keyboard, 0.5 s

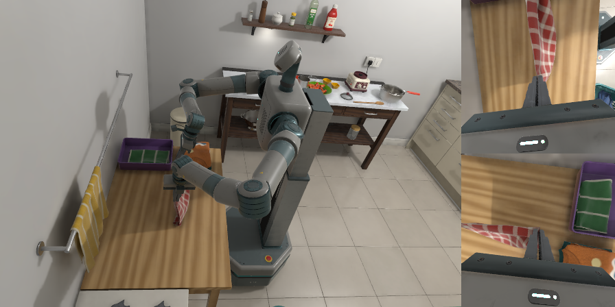R -132 1057 1121, -31 94 -15, -12 12 99, 5. L -101 1049 889, -11 97 21, 98 7 19, 2. Base. Camera 1238, 9 65 76, 99 -13 0

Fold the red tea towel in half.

R> a50 f45 s7 l1 z2 L> a51 f47 s6 k1 e1 x2
